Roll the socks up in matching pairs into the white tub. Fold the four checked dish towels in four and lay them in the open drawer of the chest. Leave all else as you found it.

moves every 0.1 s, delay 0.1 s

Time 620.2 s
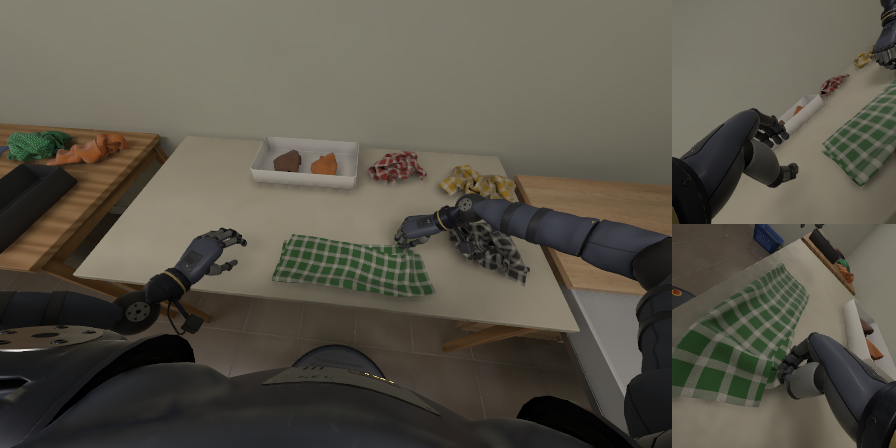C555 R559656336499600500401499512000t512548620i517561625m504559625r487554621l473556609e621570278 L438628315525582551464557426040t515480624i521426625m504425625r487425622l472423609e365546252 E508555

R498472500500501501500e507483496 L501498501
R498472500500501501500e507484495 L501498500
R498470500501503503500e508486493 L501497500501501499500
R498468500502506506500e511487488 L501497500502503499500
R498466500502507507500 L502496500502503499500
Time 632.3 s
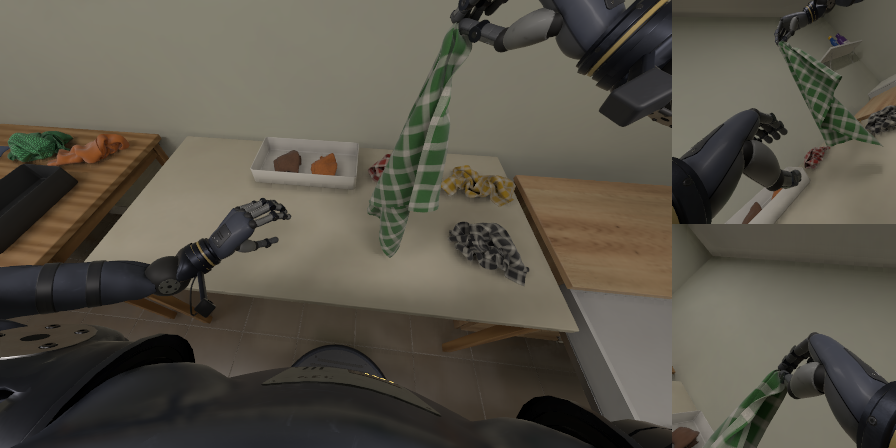C555 R542523339446550567468414539000t512548620i517561625m504559625r487553621l473555609e637544252 L469606319564557551456582464060t515491624i521416625m504416625r488415622l472413609e366557258 E508555

hold
hold
hold
hold
hold
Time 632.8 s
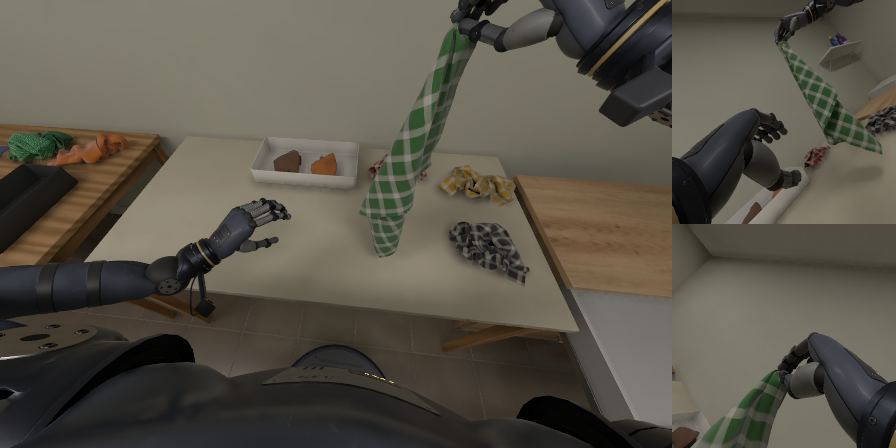C555 R542523339446550567468414539000t512548620i517561625m504559625r487553621l473555609e637544252 L469606319564557551456582464060t515491624i521416625m504416625r488415622l472413609e366557258 E508555

hold
hold
hold
hold
hold
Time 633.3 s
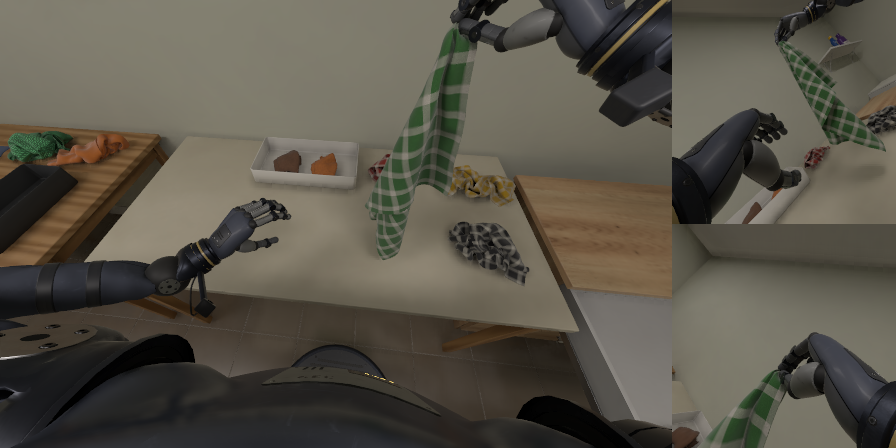C555 R541523339446550567468414539000t512548620i517561625m504559625r487553621l473555609e637544252 L469606319564557551456582464060t515491624i521416625m504416625r488415622l472413609e366557258 E508555

hold
hold
hold
hold
hold
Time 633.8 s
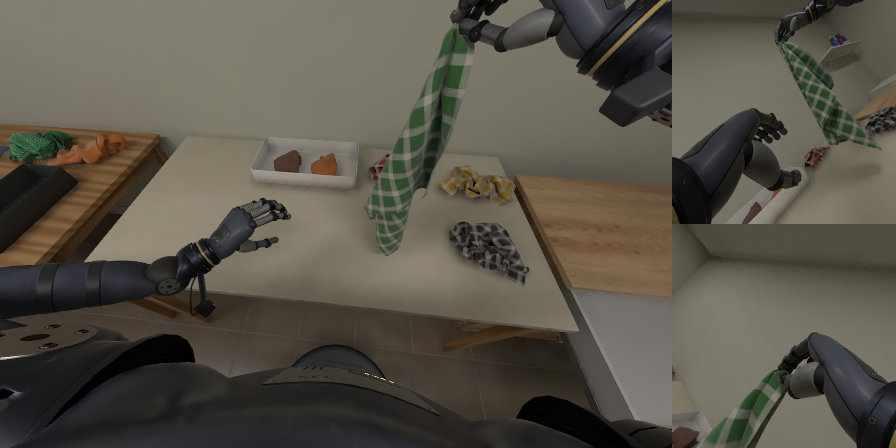C555 R542523339446550567468414539000t512548620i517561625m504559625r487553621l473555609e637544252 L469606319564557551456582464060t515491624i521416625m504416625r488415622l472413609e366557258 E508555

hold
hold
hold
hold
hold
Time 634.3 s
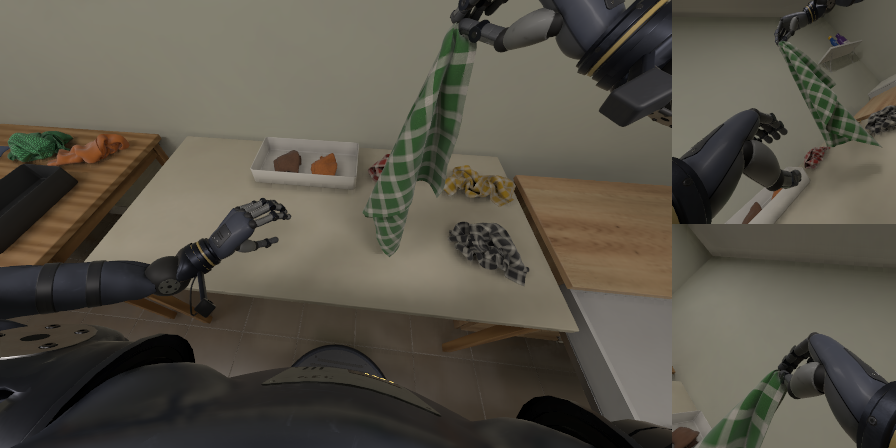C555 R542523339446550567468414539000t512548620i517561625m504559625r487553621l473555609e637544252 L469606319564557551456582464060t515491624i521416625m504416625r488415622l472413609e366557258 E508555

hold
hold
hold
hold
hold
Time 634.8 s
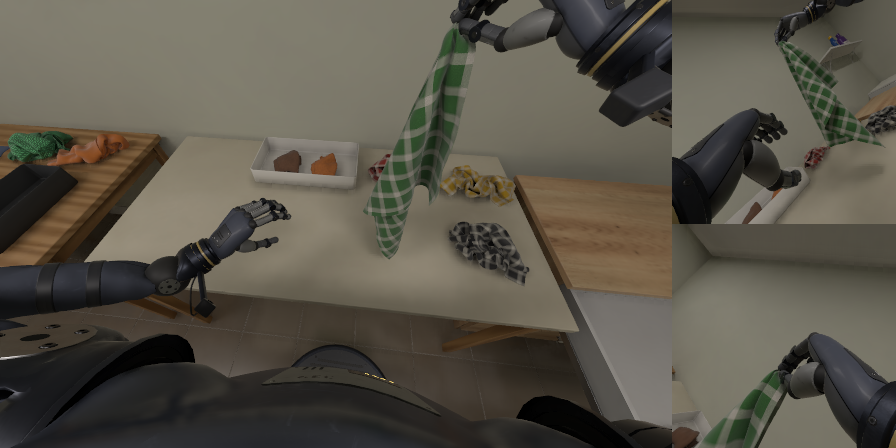C555 R541523339446550567468414539000t512548620i517561625m504559625r487553621l473555609e637544252 L469606319564557551456582464060t515491624i521416625m504416625r488415622l472413609e366557258 E508555

hold
hold
hold
hold
hold
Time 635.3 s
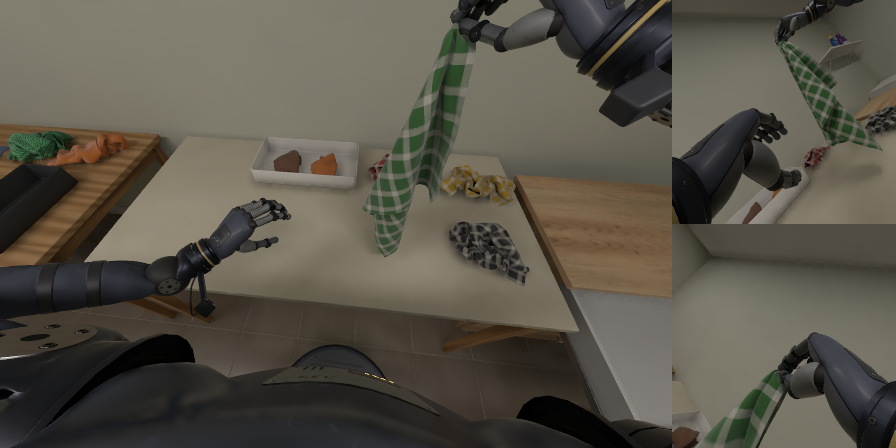C555 R542523339446550567468414539000t512548620i517561625m504559625r487553621l473555609e637544252 L469606319564557551456582464060t515491624i521416625m504416625r488415622l472413609e366557258 E508555

hold
hold
hold
hold
hold
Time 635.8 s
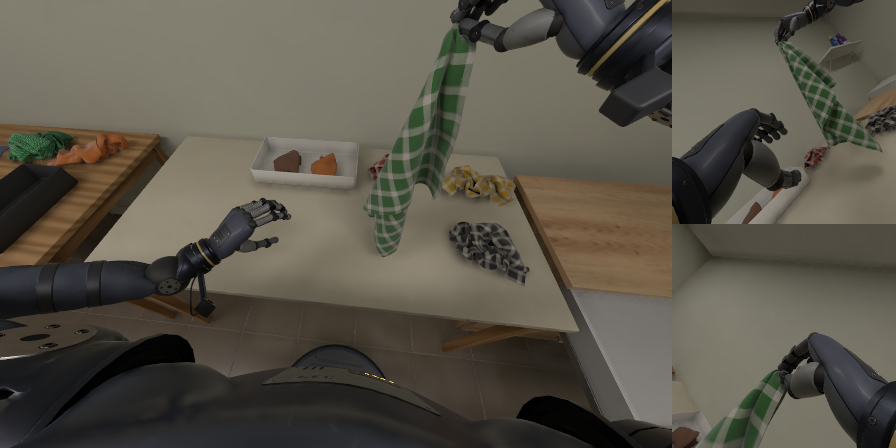C555 R542523339446550567468414539000t512548620i517561625m504559625r487553621l473555609e637544252 L469606319564557551456582464060t515491624i521416625m504416625r488415622l472413609e366557258 E508555

hold
hold
hold
hold
hold
